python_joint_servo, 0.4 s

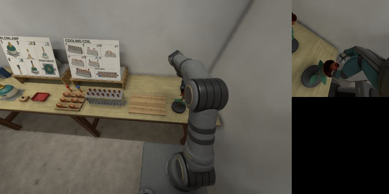R joints -8 27 -3 84 -33 85 121, 490 -55 234, 0 -1 -100, -30 -96 1, 34, tips 13 16 105, 20 63 105, 5 63 106. Torso joints 566. Camera 15 165 731, 61 5 -79, 8 -100 0
arm.servo_j([-0.148, 0.478, -0.049, 1.470, -0.573, 1.492, 2.110])
arm.gripper.move(0.034)
arm.move_thumb(0.013, 0.016, 0.105)
arm.move_index(0.020, 0.063, 0.105)
arm.move_middle(0.005, 0.063, 0.106)
torso.move(0.566)

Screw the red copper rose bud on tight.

arm.servo_j([-0.164, 0.224, -0.023, 1.738, -0.635, 1.384, 1.971])
arm.gripper.move(0.064)
arm.move_thumb(0.013, -0.001, 0.105)
arm.move_index(0.020, 0.079, 0.106)
arm.move_middle(0.005, 0.079, 0.106)
